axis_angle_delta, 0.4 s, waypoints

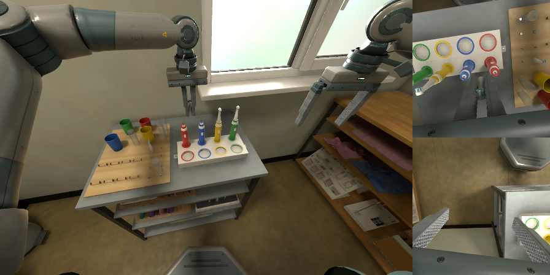R 498 -388 1038, 0 0 -100, 0 100 0, 128. L 608 55 1006, -1 1 -100, -18 98 1, 14. Base. Camera 137 -3 1323, 71 -1 -70, -2 -100 0

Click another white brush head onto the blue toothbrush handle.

right position: 0.0 0.1 0.0; rotation: -0.80 -0.57 0.21 0.1
left position: 1.3 -4.2 -2.4; rotation: -0.53 -0.83 -0.16 0.5; gripper: 0.0
base: -0.1 0.0 0.0
